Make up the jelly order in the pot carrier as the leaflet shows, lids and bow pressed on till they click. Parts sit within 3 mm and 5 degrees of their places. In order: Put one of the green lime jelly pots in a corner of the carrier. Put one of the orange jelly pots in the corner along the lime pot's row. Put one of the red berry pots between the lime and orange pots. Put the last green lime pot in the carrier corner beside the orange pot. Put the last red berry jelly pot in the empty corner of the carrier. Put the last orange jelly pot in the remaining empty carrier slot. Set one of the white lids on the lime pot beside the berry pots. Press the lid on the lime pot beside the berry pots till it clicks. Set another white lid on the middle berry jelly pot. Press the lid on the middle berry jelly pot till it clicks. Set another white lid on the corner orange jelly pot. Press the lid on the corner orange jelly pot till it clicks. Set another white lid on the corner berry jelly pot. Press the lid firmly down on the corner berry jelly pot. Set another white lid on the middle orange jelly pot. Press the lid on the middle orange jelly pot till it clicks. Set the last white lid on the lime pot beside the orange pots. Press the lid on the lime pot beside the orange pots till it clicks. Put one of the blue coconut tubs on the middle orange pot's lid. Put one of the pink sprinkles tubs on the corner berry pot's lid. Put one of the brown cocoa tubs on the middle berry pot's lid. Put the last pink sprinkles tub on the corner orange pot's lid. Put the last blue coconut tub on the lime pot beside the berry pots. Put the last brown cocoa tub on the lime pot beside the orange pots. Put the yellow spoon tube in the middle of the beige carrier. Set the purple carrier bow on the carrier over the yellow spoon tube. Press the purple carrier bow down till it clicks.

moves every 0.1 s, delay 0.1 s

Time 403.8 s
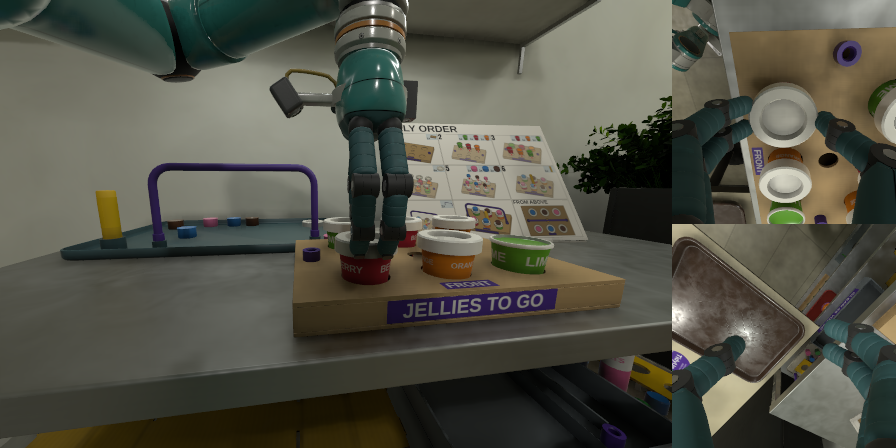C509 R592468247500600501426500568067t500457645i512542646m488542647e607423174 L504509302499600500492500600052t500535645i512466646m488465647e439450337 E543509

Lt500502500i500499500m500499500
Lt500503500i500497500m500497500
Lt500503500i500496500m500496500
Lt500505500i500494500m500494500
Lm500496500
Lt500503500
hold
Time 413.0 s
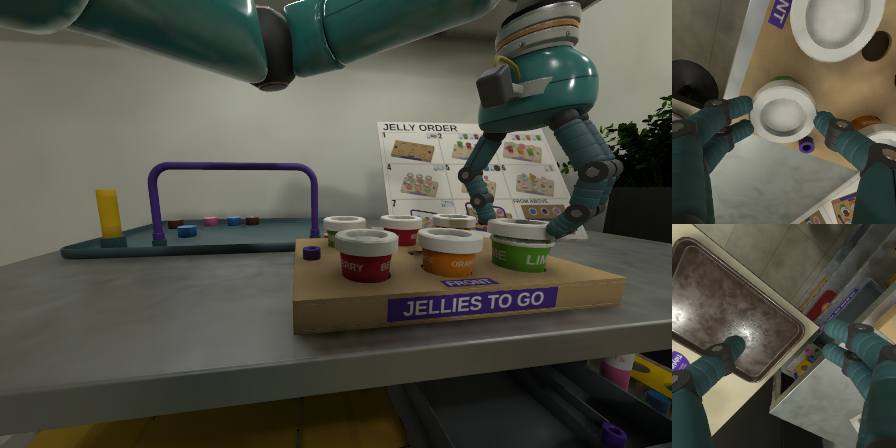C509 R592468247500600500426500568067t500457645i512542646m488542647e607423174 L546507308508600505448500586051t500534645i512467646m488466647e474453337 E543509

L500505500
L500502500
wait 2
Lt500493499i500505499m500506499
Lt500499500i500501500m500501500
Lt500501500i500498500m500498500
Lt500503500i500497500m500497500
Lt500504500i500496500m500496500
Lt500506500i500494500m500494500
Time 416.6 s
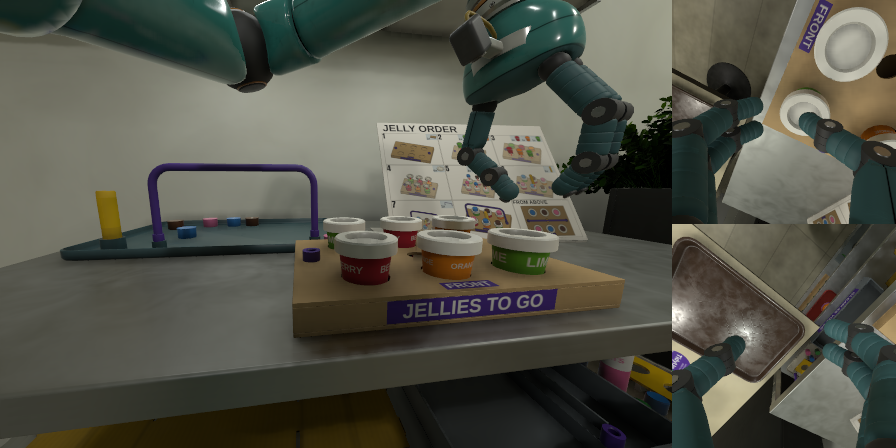C509 R592468247500600501426499568067t500457645i512542646m488542647e607423174 L540497303518598488453519586028t500521642i512475645m488475645e462452339 E543509

L448487516501503502500
L448488516501503502500t500503501e445489491
L448489517501503502500e445489486
L449490518501502503500e446492483
L450491520501502503500e449491478
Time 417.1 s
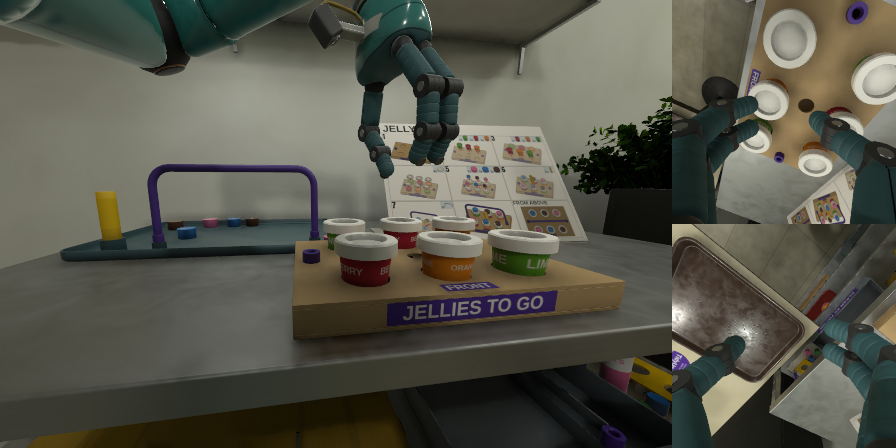C509 R591469247500600501426499568067t500457645i512542646m488542647e607423174 L512490311515598490457516589043t500531646i512470646m488470647e432447335 E543509

L451490523502503502500e451491474
L451490524502503502500
L452491526501502502500
L453491528501502502500
L454491529502503502500
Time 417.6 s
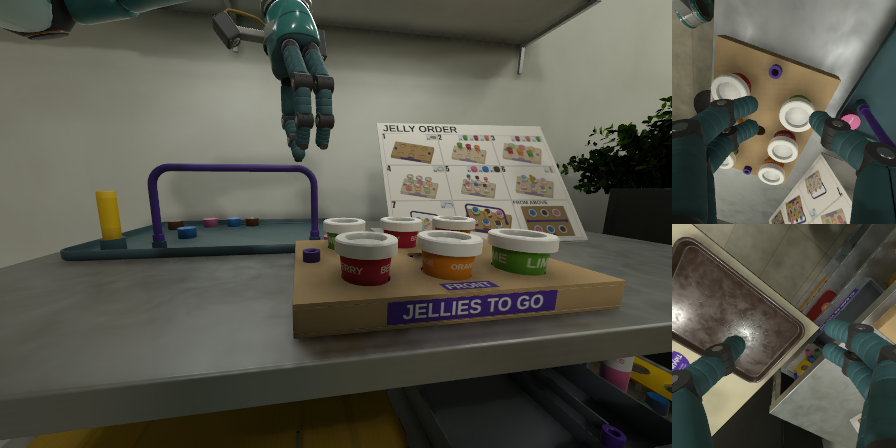C509 R592469247500600501426500568067t500457645i512542646m488542647e607423174 L485485323512599491460513591044t500531646i512470646m488470647e406443320 E543509

L454491530502503502500
L455491531502503502500
L456492532502503503500
L456493533502502503500e490501488
L457493534502502502500
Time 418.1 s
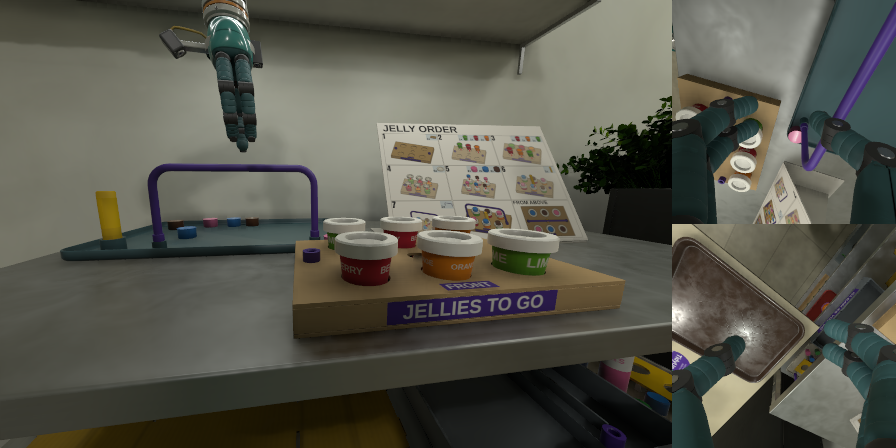C509 R592469247500600501426500568067t500457645i512542646m488542647e607423174 L460480339509599493465509593044t500531646i512470646m488470647e393441307 E543509

L458492535502503502500
L458493535502503502500
L458496535502502502500
L458502535502502502500
L460512534502503503500e501503503
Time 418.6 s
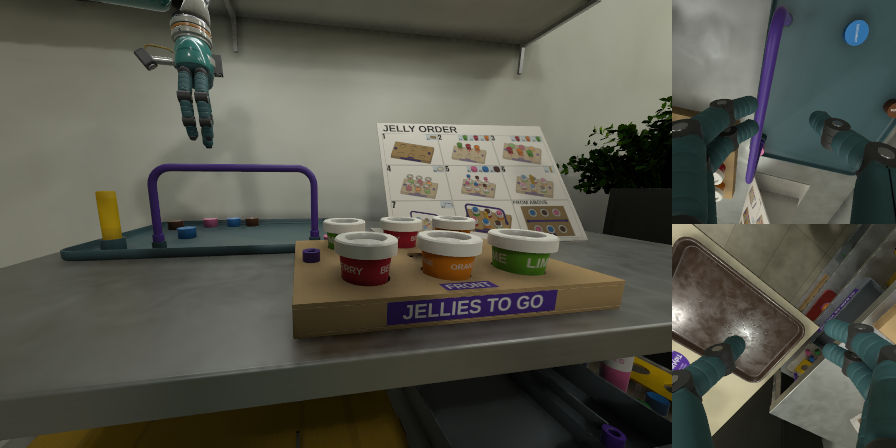C509 R592469247500600501426500568067t500457645i512542646m488542647e607423174 L436476358506600495469506595044t500531646i512470646m488470647e391441304 E543509

L463521532502503503500e502504505
L469533527502503502500e500503502
L475543522502502502500e500502501
L483549515503502502500e499502500
L489552510503503502500e499503500
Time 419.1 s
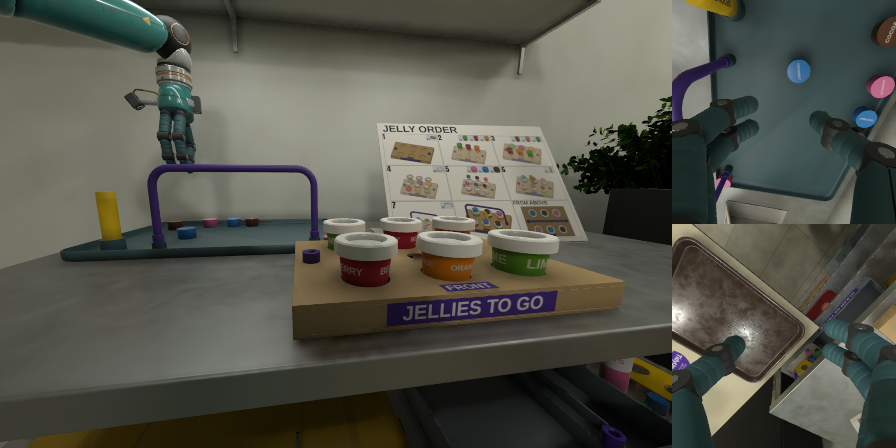C509 R591469247500600501426500568067t500457645i512542646m488542647e607423174 L418490373503600497473503596043t500531646i512470646m488470647e392442305 E543509

L494546505e499503501
L498538502501502501500
L500522501501501501500
hold
hold
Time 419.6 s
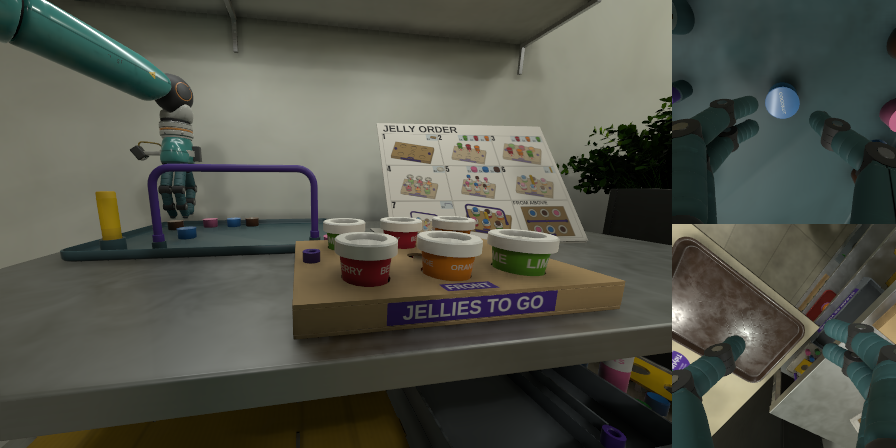C509 R592469247500600501426500568067t500457645i512542646m488542647e607423174 L414512376500600499477501597043t500531646i512470646m488470647e392443306 E543509

hold
L500510500
L500519499
L500521499
L500516500
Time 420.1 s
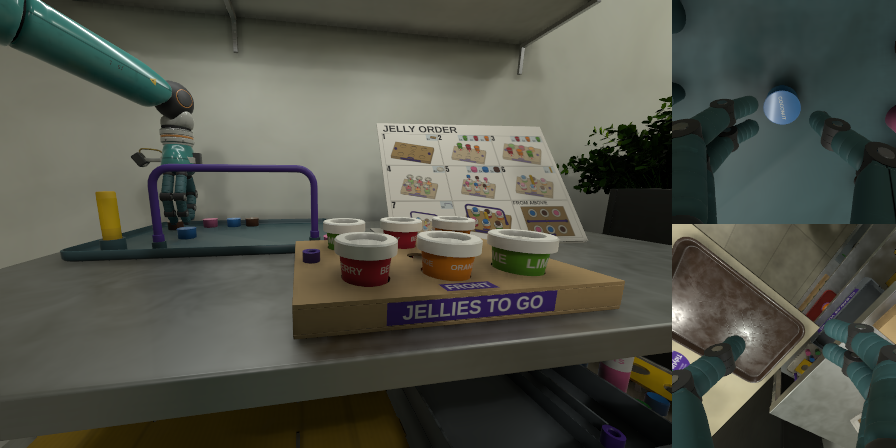C509 R592469247500600500426500568067t500457645i512542646m488542647e607423174 L414516376500600500477500597043t500531646i512470646m488470647e392443306 E543509

L500509500
hold
hold
hold
Lt500495500i500505500m500505500
hold
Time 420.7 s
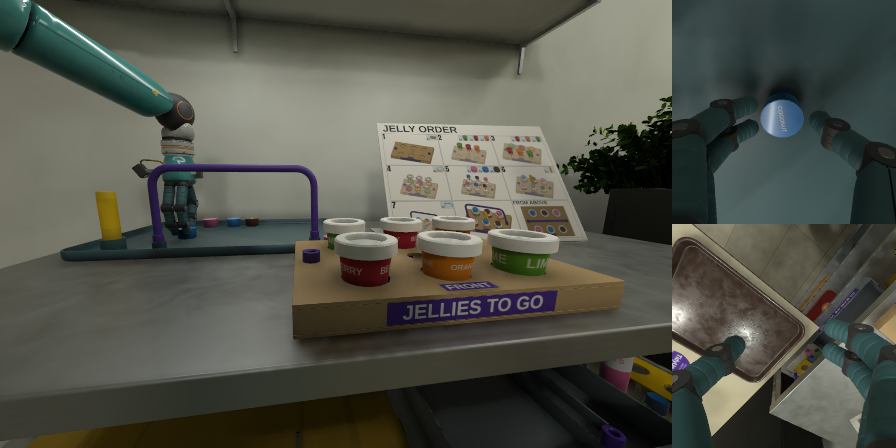C509 R592469247500600500426500568067t500457645i512542646m488542647e607423174 L414520376500600500477500597043t500531646i512470646m488470647e392444307 E543509

Lt500495500i500505500m500505500
Lt500495500i500505500m500505500
Lt500495500i500505500m500505500
Lt500499500i500505500m500501500
Lt500497499i500501500m500503499
Lt500493497i500503498m500505498
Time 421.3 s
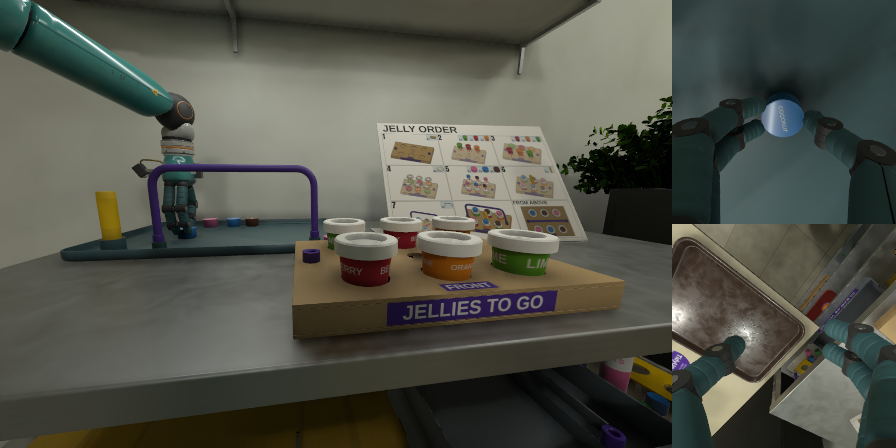C509 R592469247500600500426500568067t500457645i512542646m488542647e607423174 L414520376500600500477500597032t500525646i512477647m488476647e392444307 E543509

L500493500t500493498i500503499
L501479499t500493498i500504499m500505499
L502464498501502500500m500506499
L505454497500504500500i500505499e496499494
L510449494500505500500e497500496
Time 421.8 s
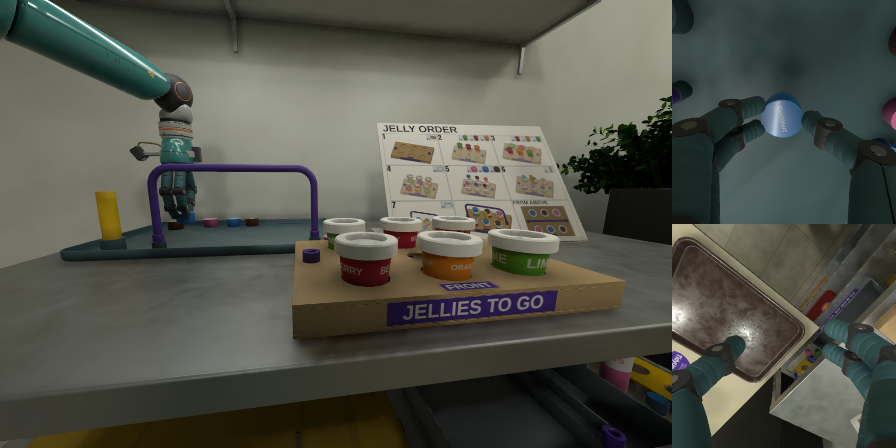C509 R592469247500600500426500568067t500457645i512542646m488542647e607423174 L415509375500600501479499598030t500524645i512477647m488476647e391442305 E543509

L515449491500505500500t500493498
L522454486499506500500
L529459481499506500500
L535467478500506500500
L540476475500506500500
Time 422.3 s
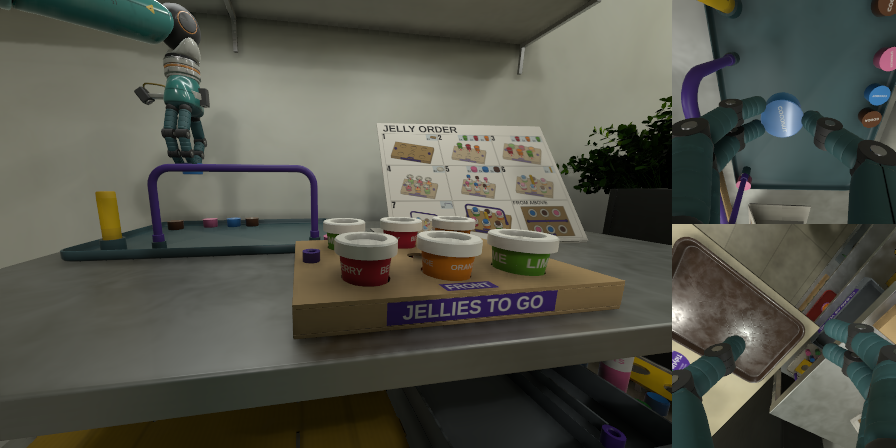C509 R592469247500600500426500568067t500457645i512542646m488542647e607423174 L426484368500600501489499599030t500524645i512477647m488476647e391441304 E543509

L544485472499506500500e505503508
L546492471499506500500
L546496471499506499500
L546499471499505499500
L546500471499505500500
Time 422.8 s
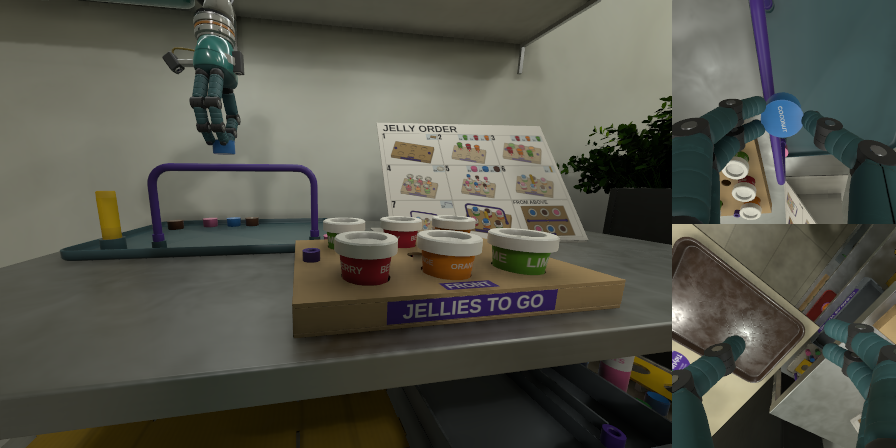C509 R592469247500600500426500568067t500457645i512542646m488542647e607423174 L450478353500600501500499600030t500524645i512477647m488476647e394442308 E543509

L547500470499506500500
L547499470499506499500
L546499470499506499500
L546499471500506500500
L546499471500506500500e536502526
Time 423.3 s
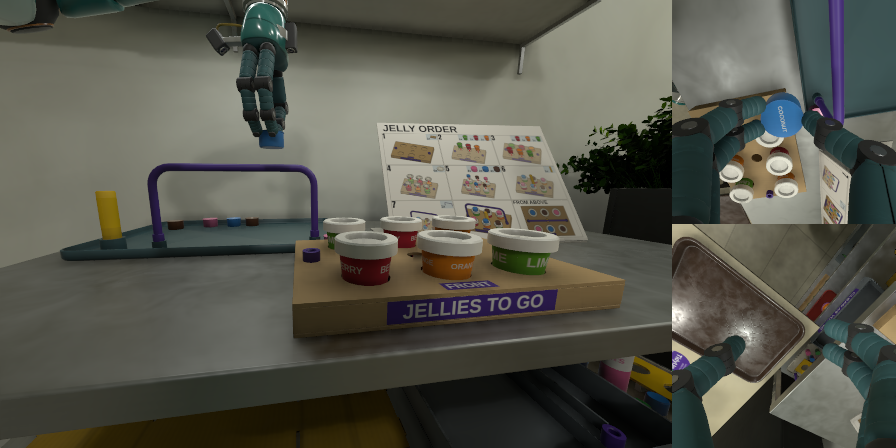C509 R592469247500600500426500568067t500457645i512542646m488542647e607423174 L475477337499600501511500599030t500524645i512477647m488476647e405443320 E543509

L547499471499506499500
L547499470499506499500
L546501470499506500500
L545502471500506500500
L545506471500506499500
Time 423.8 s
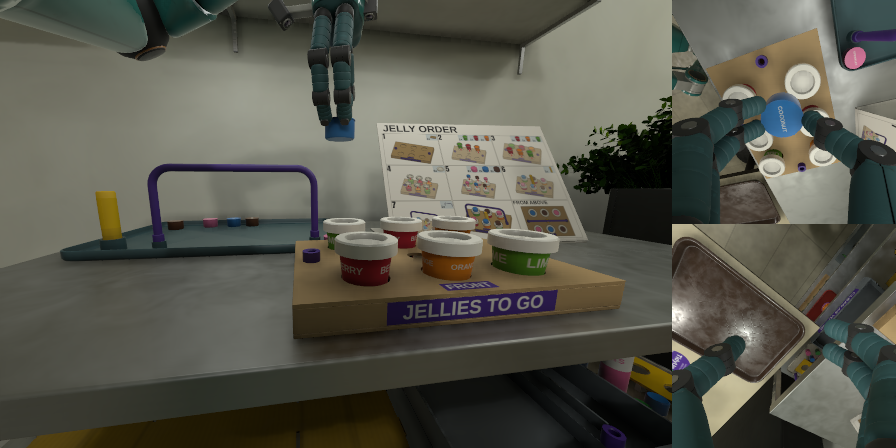C509 R592469247500600500426500568067t500457645i512542646m488542647e607423174 L500477321499600500522500597030t500524645i512477647m488476647e429444333 E543509

L545511471499505499500e549501508
L542519473499505500500e546503505
L537529476500506500500
L527535482500506499500
L515536490500505499500
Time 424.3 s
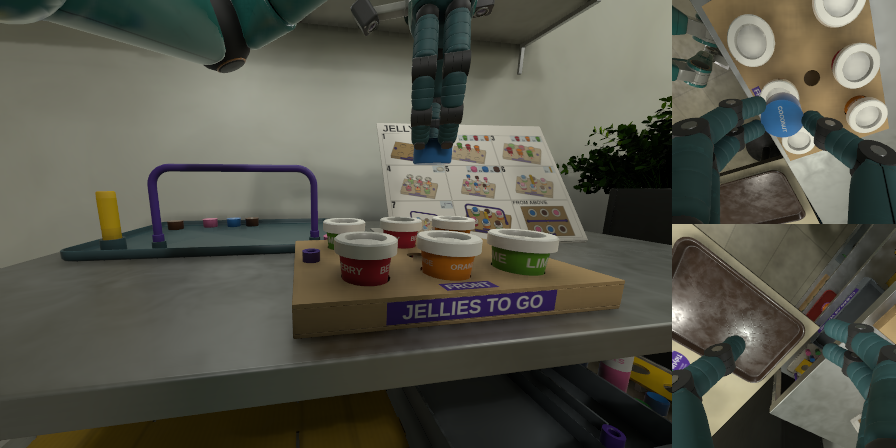C509 R592469247500600500426500568067t500457645i512542646m488542647e607423174 L523488307499600500532500595030t500524645i512477647m488476647e456446338 E543509

L506527496500503499500
L502512499
L500502500
hold
hold
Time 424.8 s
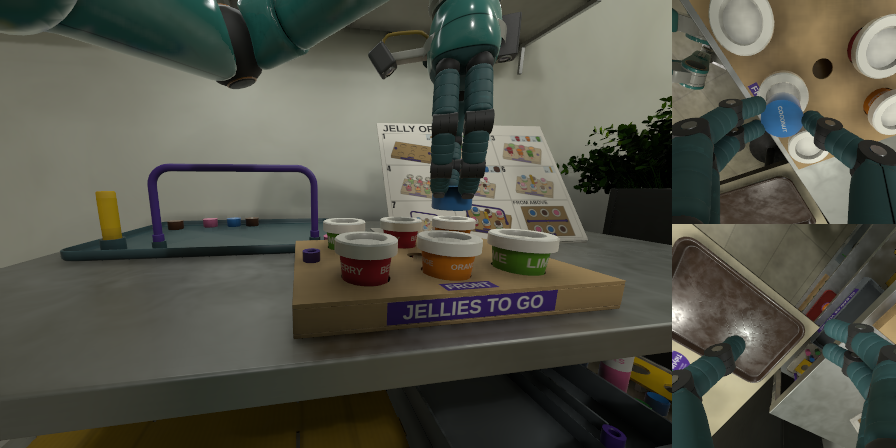C509 R592469247500600501426500568067t500457645i512542646m488542647e607423174 L525497305500600500536500593030t500524645i512477647m488476647e460451338 E543509

L500508500
L500516500
L500518500
L501515501
L500512500
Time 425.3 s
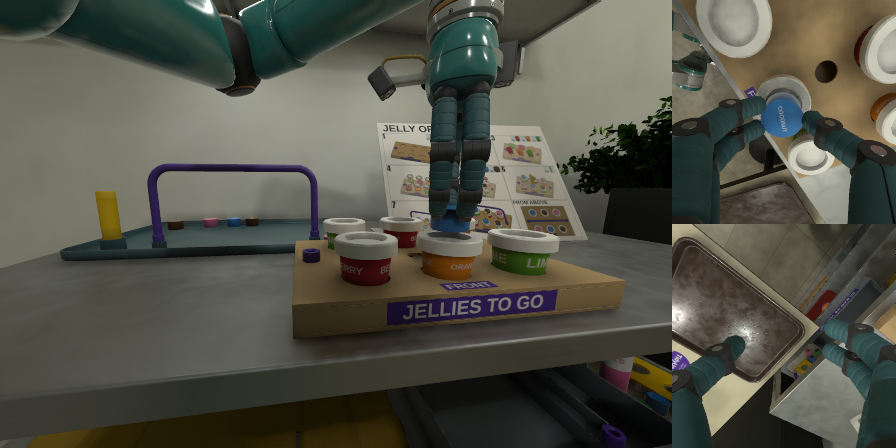C509 R592469247500600500426500568067t500457645i512542646m488542647e607423174 L525503305500600500536500593030t500524645i512477647m488476647e460454339 E543509

L500509500
L500505500
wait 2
Lt500497499i500503499m500503499
Lt500501500i500501500m500501500
Lt500502500i500498500m500498500
Lt500502500i500497500m500497500
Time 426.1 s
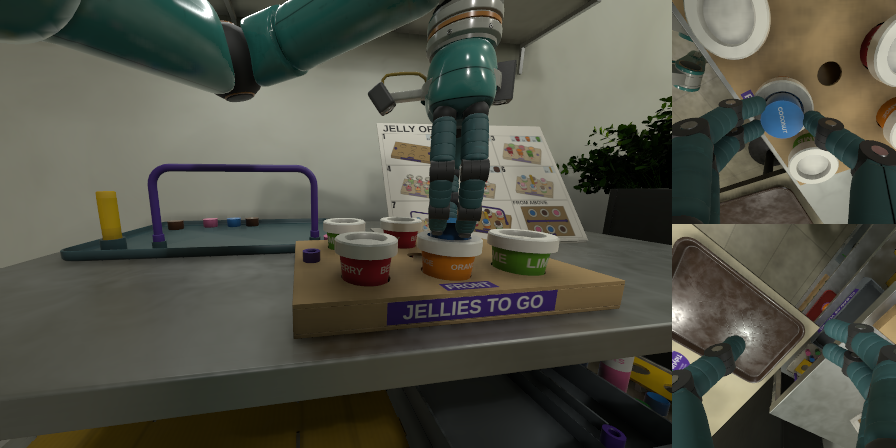C509 R592469247500600500426500568067t500457645i512542646m488542647e607423174 L526506305500600500536499593032t500525645i512477646m488476647e460456339 E543509

Lt500503500i500495500m500496500
Lt500507500i500492500m500492500
Lt500515500i500485500m500485500
Lt500515500i500485500m500485500
hold
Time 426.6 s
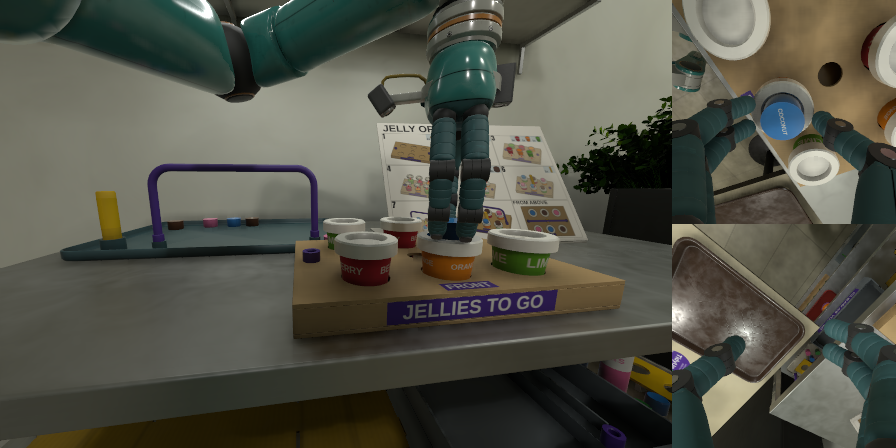C509 R592469247500600500426500568067t500457645i512542646m488542647e607423174 L525506305500600500536500593054t500536645i512465647m488464647e460456339 E543509

hold
Lt500502500
hold
L498493502
L495481505
L487477513500503504500
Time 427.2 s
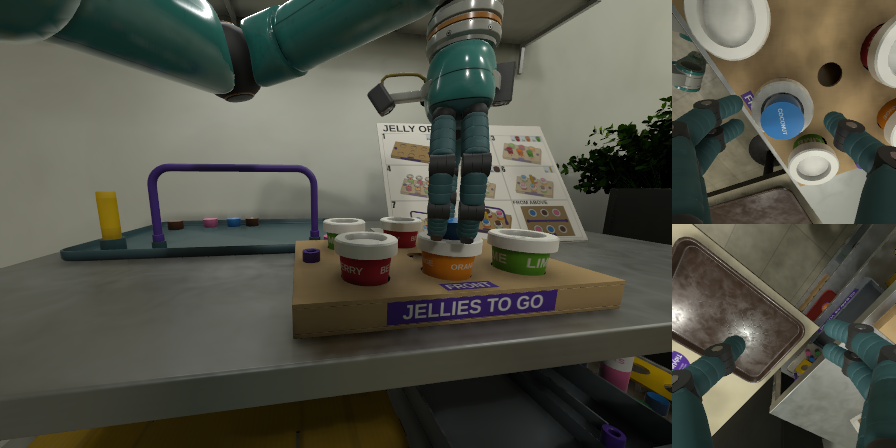C509 R592469247500600500426500568067t500457645i512542646m488542647e607423174 L525505306500600500536500593069t500544645i512457647m488457647e459456339 E543509

L477485524499507510500
L470495533499510514500e484495500
Re500500500 L468501535499512515500e484488498
L468503534499512516500e484482496
L468504534500512516500e489482495
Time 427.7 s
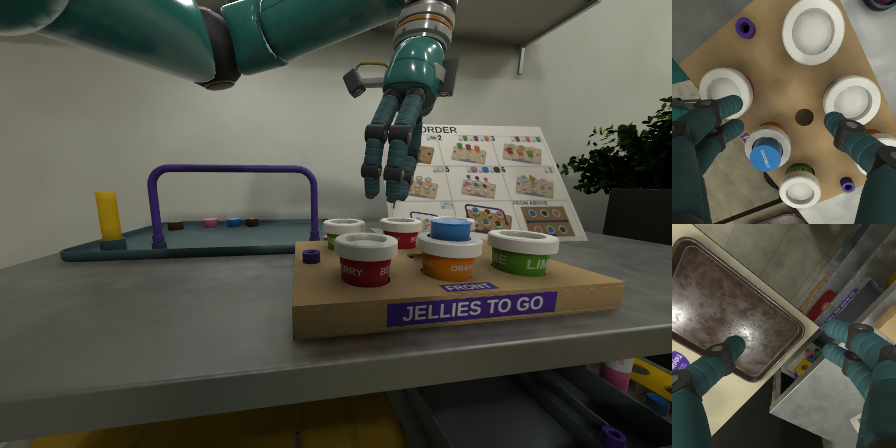C509 R591469247500600501426500568067t500457645i512542646m488542647e607423174 L512499319482598500548509588069t500544645i512457647m488457647e452451338 E543509

L469506534500512515500e490483495
L469511533500511515500e494485495
L473515529500511515500e500490497
L479522522500510514500e506495499
L488519514500507509500e507495499
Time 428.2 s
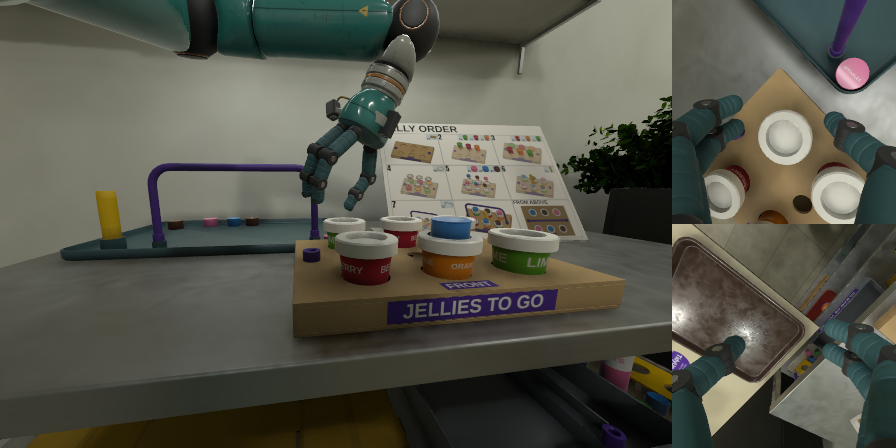C509 R592469247500600500426500568067t500457645i512542646m488542647e607423174 L495503336456589505560526576069t500544645i512457647m488457647e447443336 E543509

L495510506500503504500
hold
hold
L500500499
L500505500
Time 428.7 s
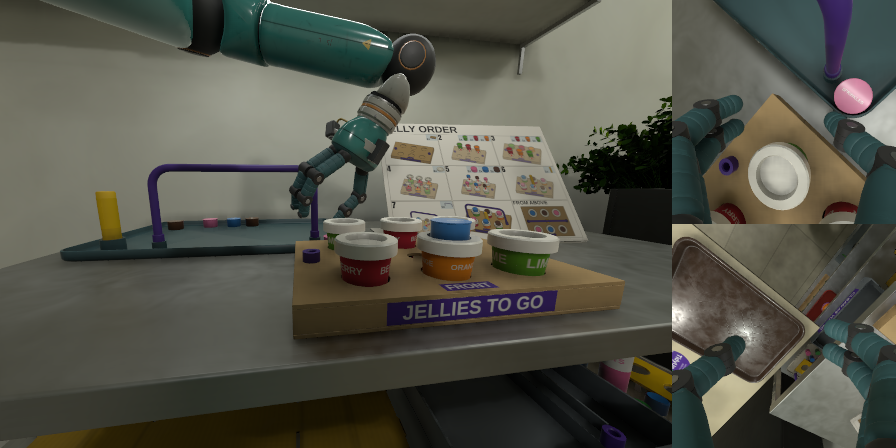C509 R592469247500600500426500568067t500457645i512542646m488542647e607423174 L492508340449585507562531572069t500544645i512457647m488457647e449442336 E543509

L499512501
L499517501
L500517500
L499513503
L498506509
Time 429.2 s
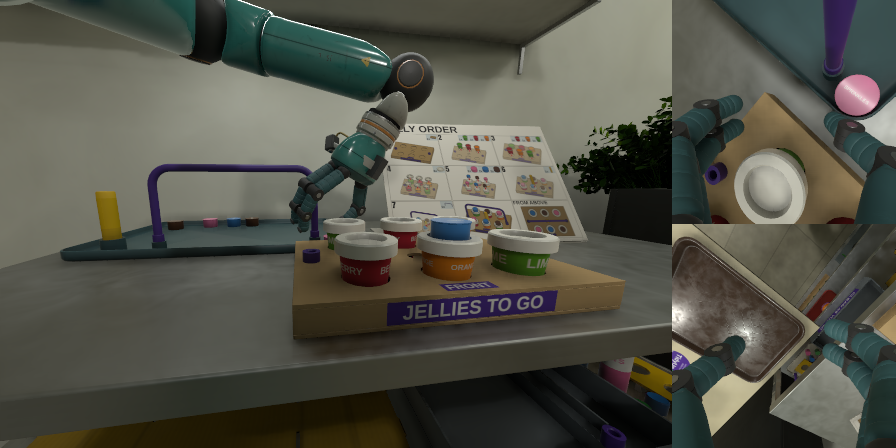C509 R592469247500600500426500568067t500457645i512542646m488542647e607423174 L491514340449585507562531572069t500544645i512457647m488457647e450444337 E543509

L497502514
L497500516
L497500516
L497500516
L498500512
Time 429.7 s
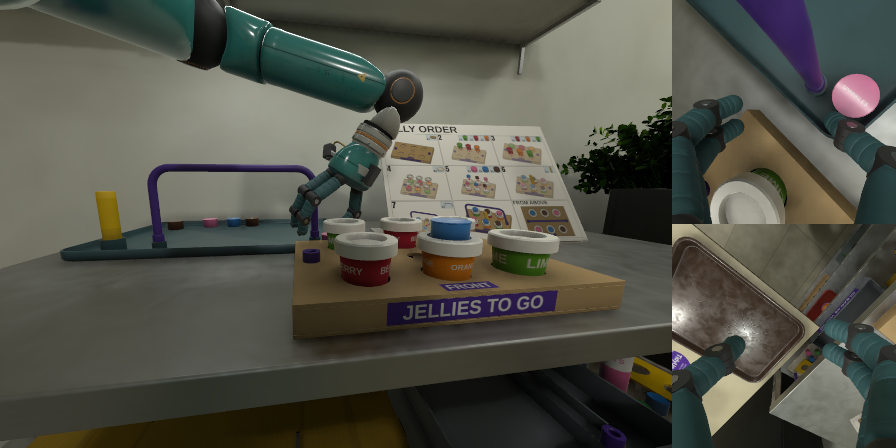C509 R591469247500600501426500568067t500457645i512542646m488542647e607423174 L490516347449586507562531572069t500544645i512457647m488457647e449446337 E543509

L499500505
hold
hold
L500500504500493500500
L501500508500485500500
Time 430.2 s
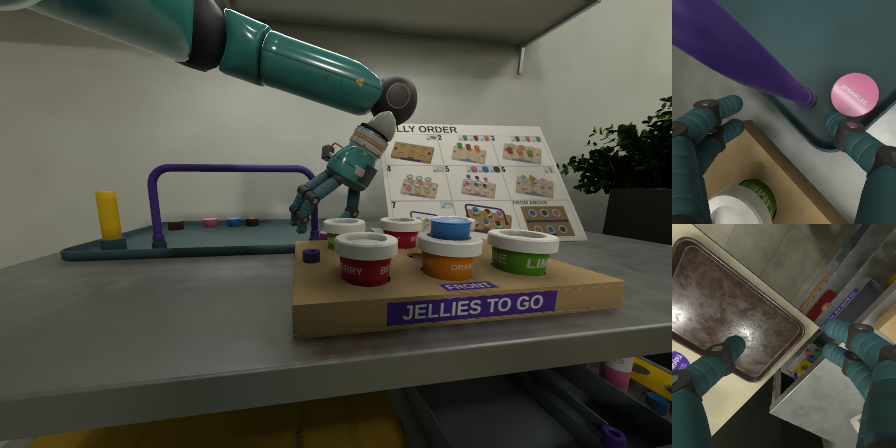C509 R592469247500600500426500568067t500457645i512542646m488542647e607423174 L489516350449585507562531572069t500544645i512457647m488457647e448446337 E543509

L501500509500482500500
L501500509500481500500
L501500509500481500500
L501500509501483500500
L501500506501490500500
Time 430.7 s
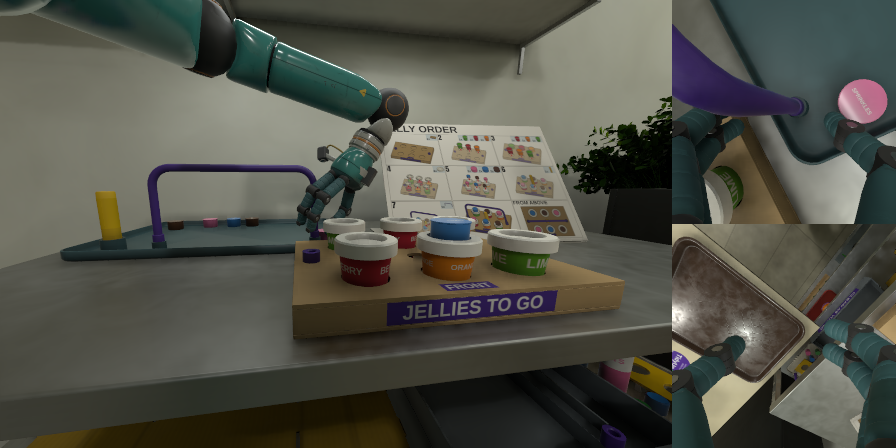C509 R592469247500600500426500568067t500457645i512542646m488542647e607423174 L490516354449585490536531588069t500544645i512457647m488457647e451448338 E543509

L500500502500496500500
hold
hold
L505494500503495497500t500496500i500504500m500504500
L509490500505490494500t500488500i500512500m500512500e497491498
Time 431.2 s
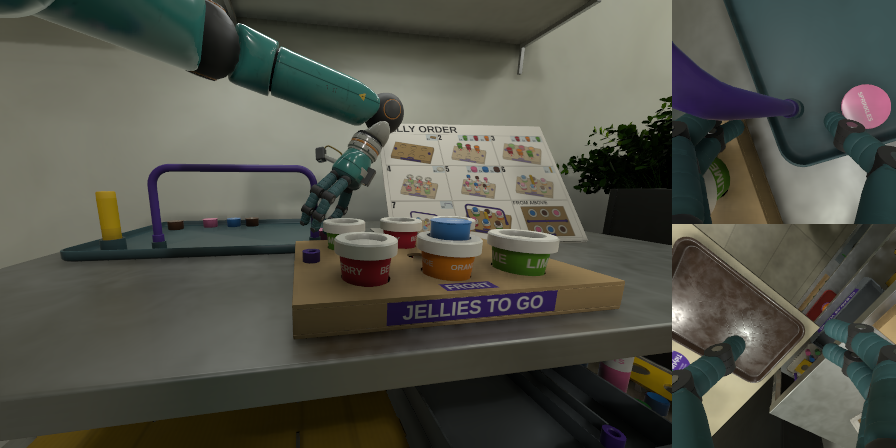C509 R592469247500600500426500568067t500457645i512542646m488542647e607423174 L490516355450585486527531591069t500544645i512457647m488457647e452449338 E543509

L511490501506487493500t500488500i500512500
L510492504506487493500t500497500i500503500m500503500
L509495509506487493500t500486497i500511498m500511498
L507496511506487493500t500496499i500503499m500504499
L506498514507487493500t500486497i500511498m500511498
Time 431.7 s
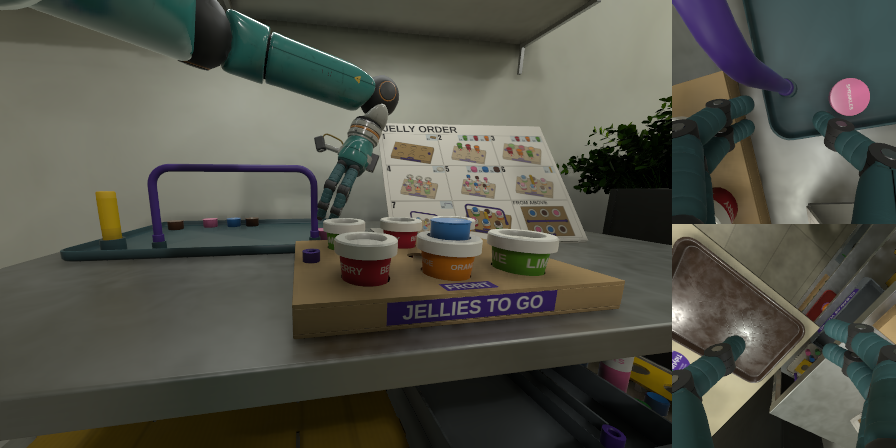C509 R592469247500600500426500568067t500457645i512542646m488542647e607423174 L495512357464592486509519598047t500532645i512468646m488468647e449446337 E543509

L504499517507487493500t500504502i500498501m500498501
L500500518506488492500t500505502
L496501519506488492500m500496501
L492501518506487492500
L489501516506487492500
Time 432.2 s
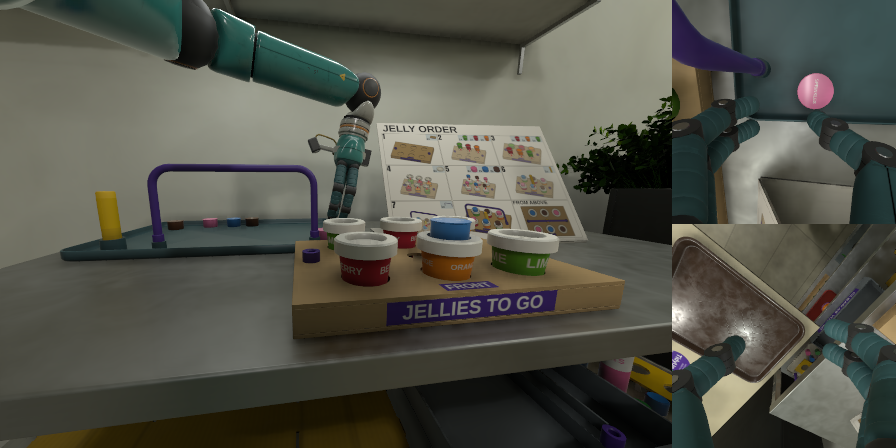C509 R592469247500600501426500568067t500457645i512542646m488542647e607423174 L497512366480597490487507599042t500530646i512471646m488471647e444446337 E543509

L486501512506488492500
L485502508506489493500
L490501504504493496500
hold
L500500500
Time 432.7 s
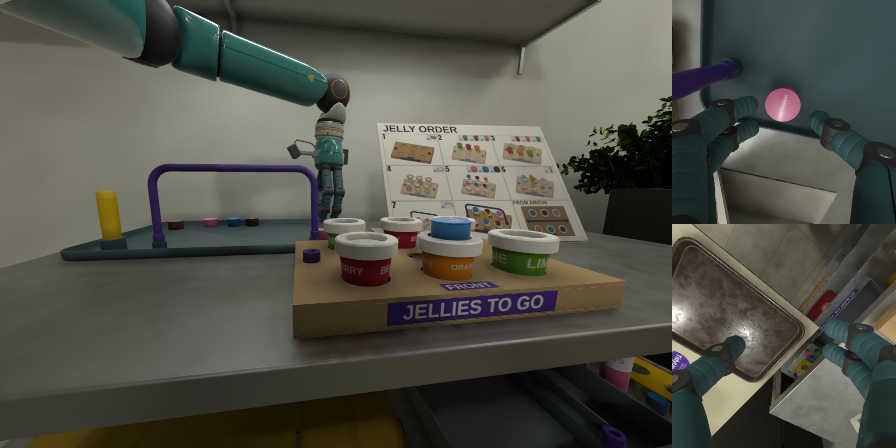C509 R591469247500600501426500568067t500457645i512542646m488542647e607423174 L491512372493600498468500595043t500530646i512470647m488470647e432446334 E543509

hold
L499502500
L500510500
L500519500500499500500
L500520499
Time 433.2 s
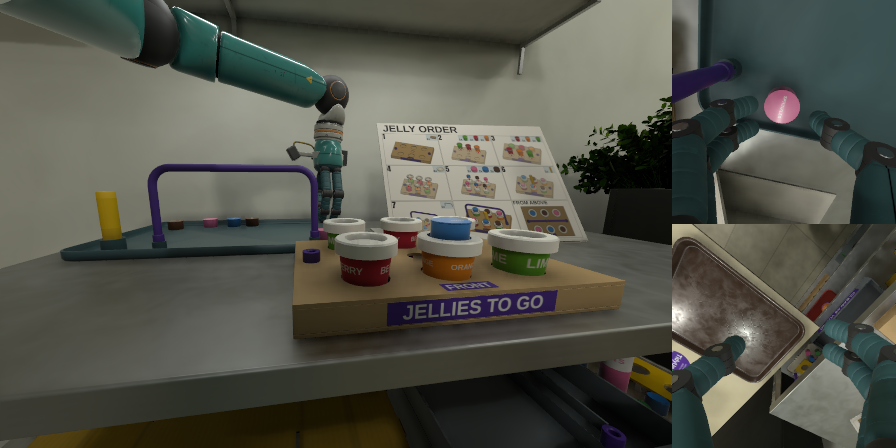C509 R592469247500600501426500568067t500457645i512542646m488542647e607423174 L491514372493600498468500595043t500530646i512470647m488470647e432446335 E543509

L500516500
L500509500
hold
hold
hold
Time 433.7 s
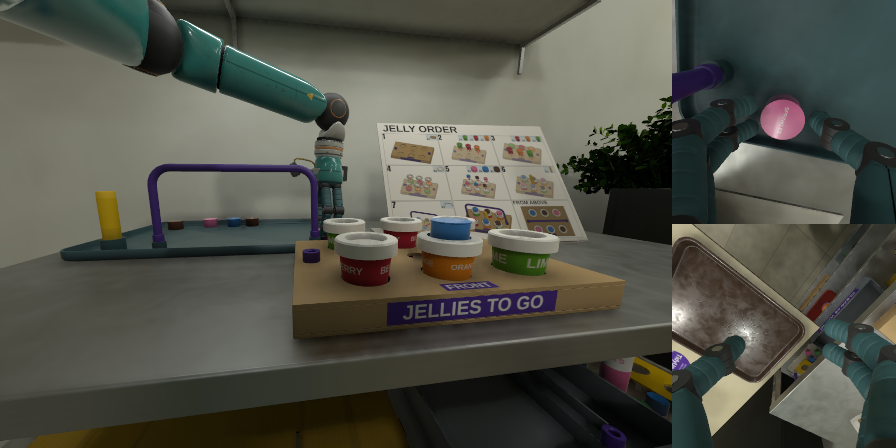C509 R592469247500600500426500568067t500457645i512542646m488542647e607423174 L491521372493600498467500594043t500530646i512470647m488470647e432448335 E543509

Lt500494500i500505500m500505500
hold
Lt500494500i500505500m500505500
Lt500494500i500505500m500505500
Lt500497500i500505500m500505500
Lt500498499i500501500m500501500
Lt500494498i500503499m500503499
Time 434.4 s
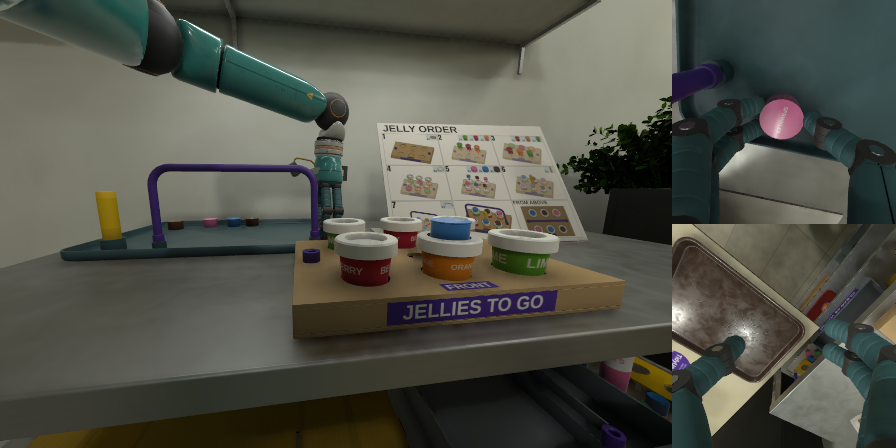C509 R592469247500600500426500568067t500457645i512542646m488542647e607423174 L491521372493600498467500594031t500524646i512476647m488476647e432448335 E543509

Lt500492497i500504498m500505498
L500492500
L500479500t500492498i500506499m500506499
L501464499t500493498e498488496
L500454498m500506498e499484495
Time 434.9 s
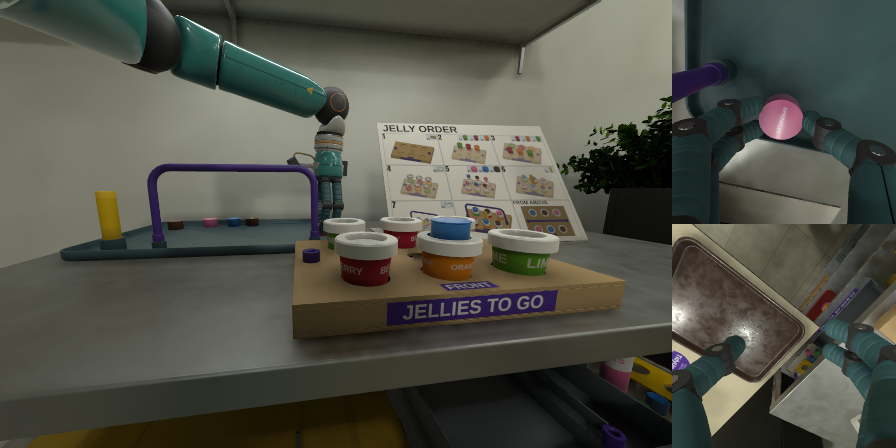C509 R592469247500600500426500568067t500457645i512542646m488542647e607423174 L491517372494600498467500594030t500523645i512476646m488476647e432447335 E543509

L501448497
L501446495
L503450489
L505456480
L507472468
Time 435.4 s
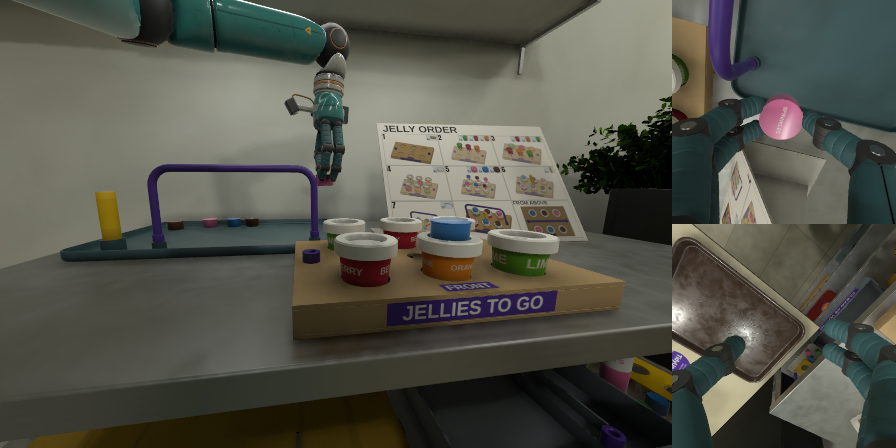C509 R592469247500600500426500568067t500457645i512542646m488542647e607423174 L491490369494600498467500594030t500523645i512476647m488476646e432440332 E543509

L509492457
L510506450
L510508447
L510507447e497495497
L510506446e501493497
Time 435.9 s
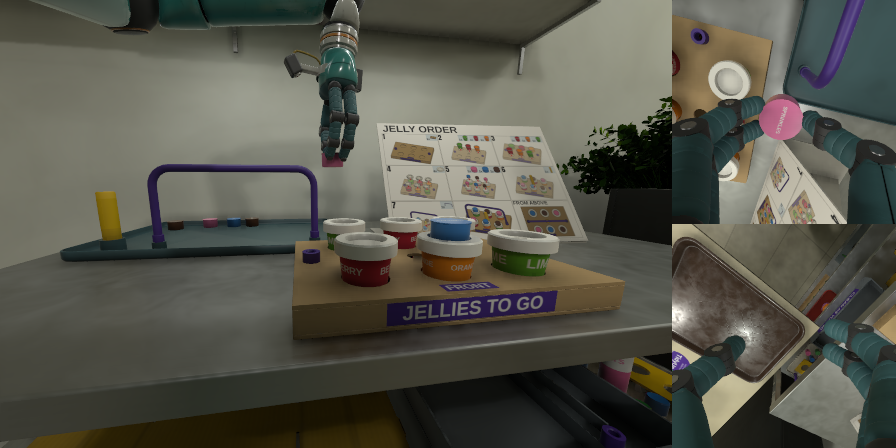C509 R591469247500600500426500568067t500457645i512542646m488542647e607423174 L496485346493600499467499594030t500523645i512476647m488476646e428438330 E543509

L510506446
L510507447
L510508447
L510512447
L508517455
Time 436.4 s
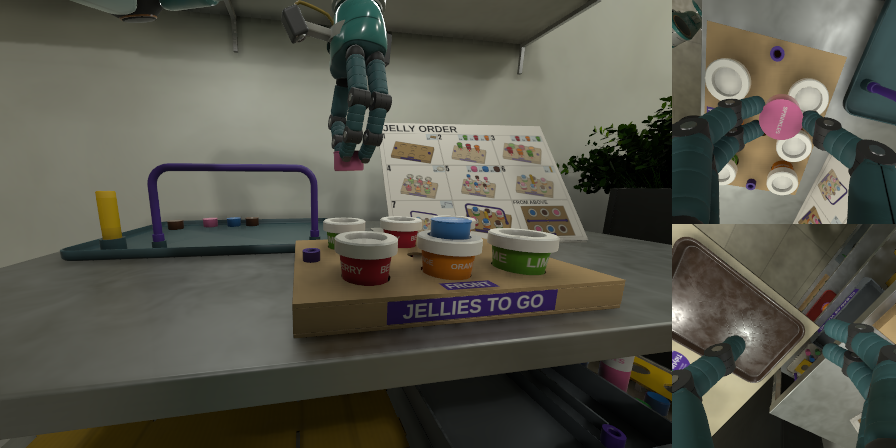C509 R592468247500600500426500568067t500457645i512542646m488542647e607423174 L501488318493600499467499594030t500523645i512476647m488476646e432434330 E543509

L506521467
L504518480
L502509492
hold
hold
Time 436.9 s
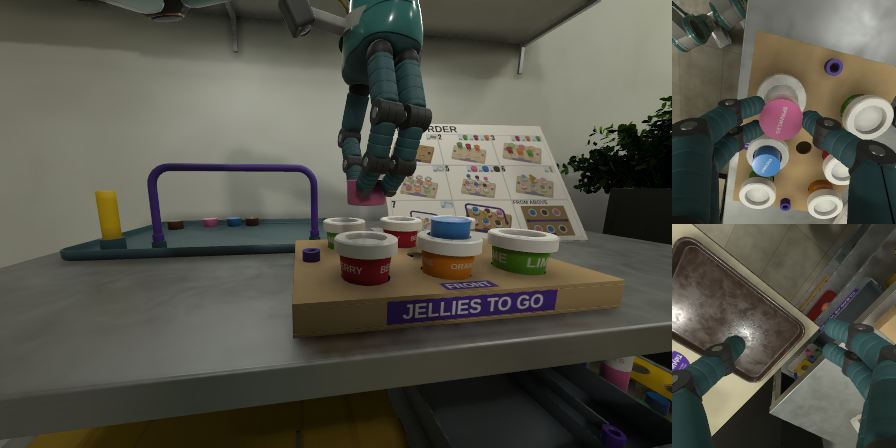C509 R592469247500600500426500568067t500457645i512542646m488542647e607423174 L504496302493600498467499594030t500523645i512476647m488476646e440433332 E543509

L500509500e500500500
L500517500e501501501
L500518500
L499516500
L499513500
